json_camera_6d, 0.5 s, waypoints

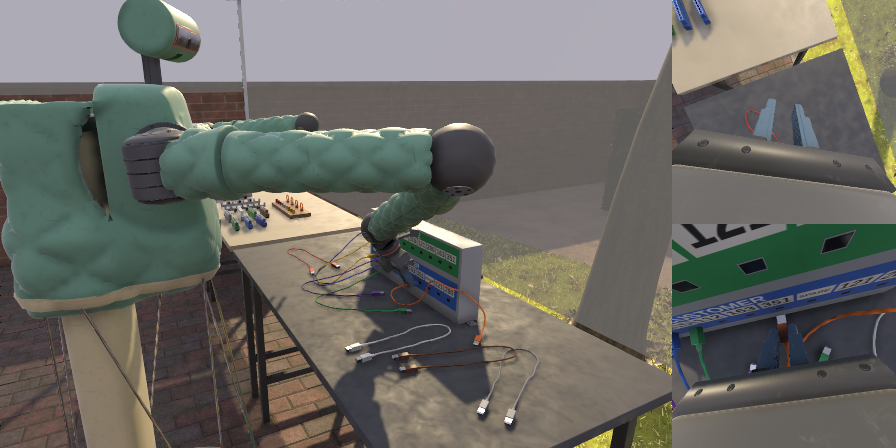R 213 167 1293, 49 75 44, 42 24 -88, 13. L -84 -204 1708, 9 69 71, 99 3 -15, 24. Base. Camera 590, -2 -96 -28
{"right": {"position": [0.213, 0.167, 1.293], "rotation": [0.769, -0.609, 0.195, 0.415, 0.243, -0.877], "gripper": 0.013}, "left": {"position": [-0.084, -0.204, 1.708], "rotation": [0.126, -0.719, 0.683, 0.988, 0.028, -0.153], "gripper": 0.024}, "base": [0.000, 0.000, 0.000]}

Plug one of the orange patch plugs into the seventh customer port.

{"right": {"position": [0.230, 0.165, 1.300], "rotation": [0.776, -0.602, 0.188, 0.404, 0.246, -0.881], "gripper": 0.000}, "left": {"position": [-0.083, -0.204, 1.708], "rotation": [0.126, -0.719, 0.684, 0.988, 0.028, -0.153], "gripper": 0.024}, "base": [0.000, 0.000, 0.000]}
